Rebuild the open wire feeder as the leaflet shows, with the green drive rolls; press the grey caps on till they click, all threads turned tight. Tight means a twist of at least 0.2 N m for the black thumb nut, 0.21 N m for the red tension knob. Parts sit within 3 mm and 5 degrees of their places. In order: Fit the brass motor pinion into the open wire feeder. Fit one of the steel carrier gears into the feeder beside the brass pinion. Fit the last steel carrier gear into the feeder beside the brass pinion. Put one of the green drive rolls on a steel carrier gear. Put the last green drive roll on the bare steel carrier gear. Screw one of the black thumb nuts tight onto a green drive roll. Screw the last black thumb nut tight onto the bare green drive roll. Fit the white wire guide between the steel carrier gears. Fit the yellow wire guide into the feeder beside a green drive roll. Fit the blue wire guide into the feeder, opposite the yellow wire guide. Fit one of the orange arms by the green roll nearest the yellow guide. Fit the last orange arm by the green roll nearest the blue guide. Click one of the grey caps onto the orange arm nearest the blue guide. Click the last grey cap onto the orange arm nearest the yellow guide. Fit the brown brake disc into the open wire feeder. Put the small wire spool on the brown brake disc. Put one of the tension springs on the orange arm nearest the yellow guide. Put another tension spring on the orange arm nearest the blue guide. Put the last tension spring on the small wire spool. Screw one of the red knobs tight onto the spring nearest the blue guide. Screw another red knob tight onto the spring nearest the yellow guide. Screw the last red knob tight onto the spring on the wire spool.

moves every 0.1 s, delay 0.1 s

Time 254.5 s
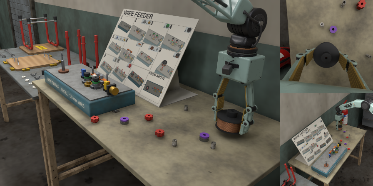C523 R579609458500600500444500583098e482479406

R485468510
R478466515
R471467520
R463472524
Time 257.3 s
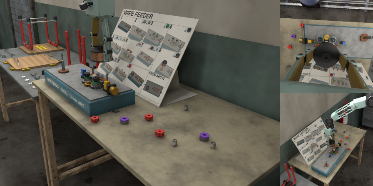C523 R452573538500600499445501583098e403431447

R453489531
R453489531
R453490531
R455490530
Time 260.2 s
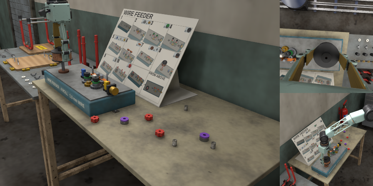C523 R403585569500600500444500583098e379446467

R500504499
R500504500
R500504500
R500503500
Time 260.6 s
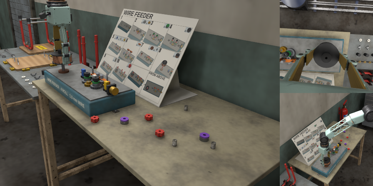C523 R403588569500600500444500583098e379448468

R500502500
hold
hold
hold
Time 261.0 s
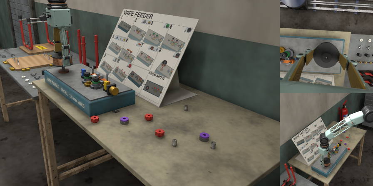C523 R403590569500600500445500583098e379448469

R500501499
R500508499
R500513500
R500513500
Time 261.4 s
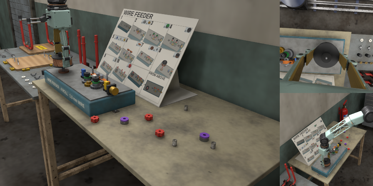C523 R403593569500600500444500583098e379451470

R500509500
R500505500
hold
hold
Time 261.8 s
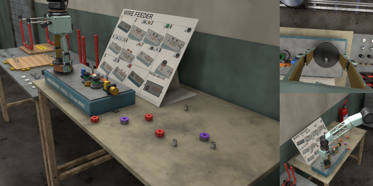C523 R403598569500600500445500583098e380453471

hold
R500500499500501500514
hold
R500500500500500500500
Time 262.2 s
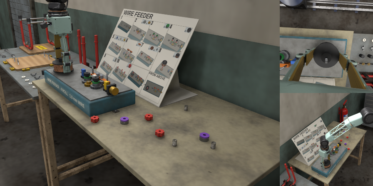C523 R403598569500600500445500584108e380452471

hold
hold
R499500499
R499498499
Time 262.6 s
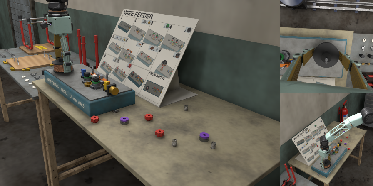C523 R403598569500600500445500583112e380452471

R500493500
R501485500
R501471499
R503458497
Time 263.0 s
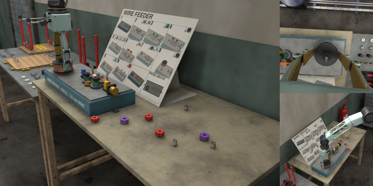C523 R403592569500600500445500583112e379449469

R508450491
R514451485
R521457476499501500500
R528466469
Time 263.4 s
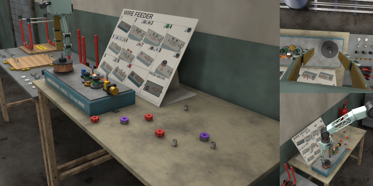C523 R409572563500600501445499584112e381436459

R534478463
R537488459499501501460
R538498458498502501460
R539504458498502500460
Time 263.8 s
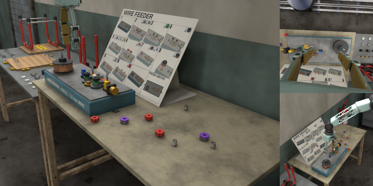C523 R424565547500600501447499585102e389425448

R538509459498501500460
R537512458499501499460
R537514458499502499461
R537514459
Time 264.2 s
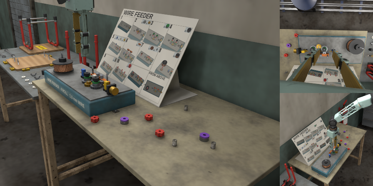C523 R440570530500600501448499586044e398421440

R538513459
R537514459498501500500
R536514459
R537514459499502499500
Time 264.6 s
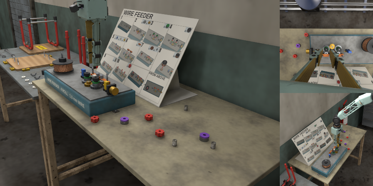C523 R456576513499600501449499586034e408419433

R537514459
R537513459
R537514459499501499500
R537514459
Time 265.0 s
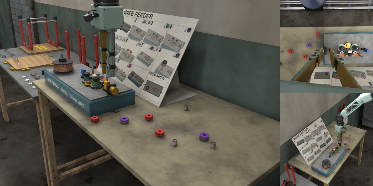C523 R472582496499600501451499587034e418419425

R537514459499502499500
R536514459
R536514459
R537514459499501499500
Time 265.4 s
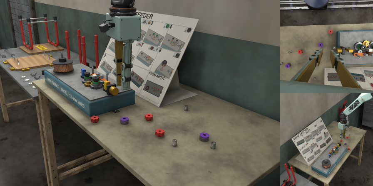C523 R488588479499600501453499588034e429421418

R537514459
R537513459499502499500
R537513459
R537515459
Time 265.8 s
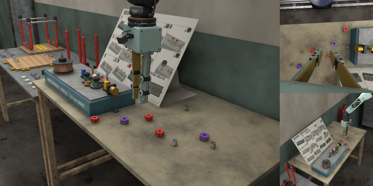C523 R504594462499600501455499589034e441424409

R536515459499501499500
R537514460499502498500
R535514462
R532515465499501499500
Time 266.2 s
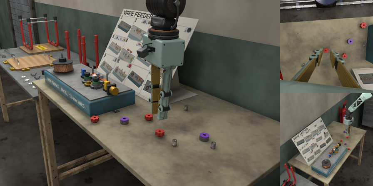C523 R521601443499600501456499590034e453429401

R526517472499501499500
R519517479
R511514488
R505510495
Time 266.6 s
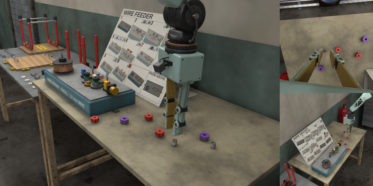C523 R528607436499600501457499590034e460435397

hold
hold
R500500500
hold
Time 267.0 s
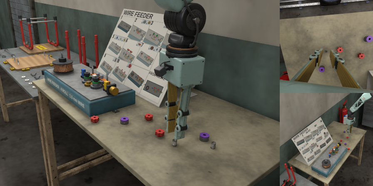C523 R529608436500600500457500590034e460435397

hold
hold
R500505501
R500510501
R500516500
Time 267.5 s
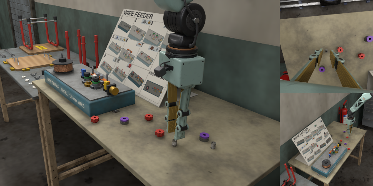C523 R529609436500600500457500590034e461437398

R499518500
R500516500
R500510500
R500504499
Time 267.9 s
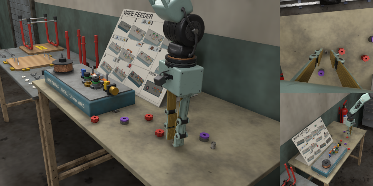C523 R529616436500600500457500590034e464441399

hold
R500500500
hold
R500500500500500500466
hold
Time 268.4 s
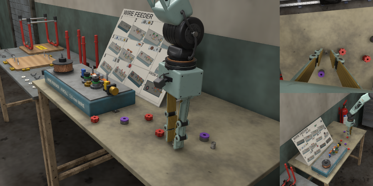C523 R529617436500600500457500590034e464441399

hold
hold
hold
hold
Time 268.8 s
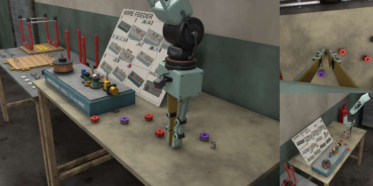C523 R529617436500600500457500590015e464441399

hold
hold
R500493501
R498485503
R492473510
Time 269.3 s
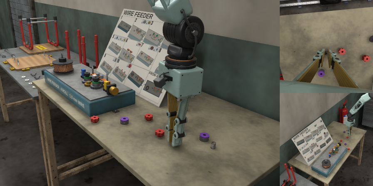C523 R528614436500600500457500590014e462439399

R487466518
R479465529
R473471537499501501500
R469479542
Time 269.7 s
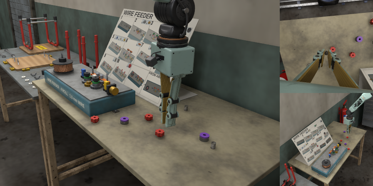C523 R520600447501600500457500590014e452430402

R467482544
R467485545
R467486545501501501500
R467486545
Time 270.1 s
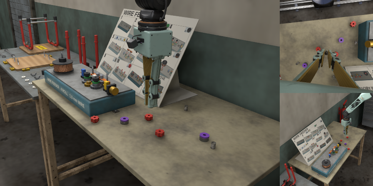C523 R504592468501600499459501591014e441426412

R467486545
R467486546
R467486545
R467486545501501501500
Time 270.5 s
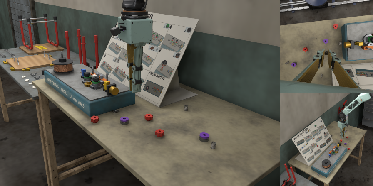C523 R491587484501600499459501591014e430424421

R467487545
R467487545
R467487545
R468488544
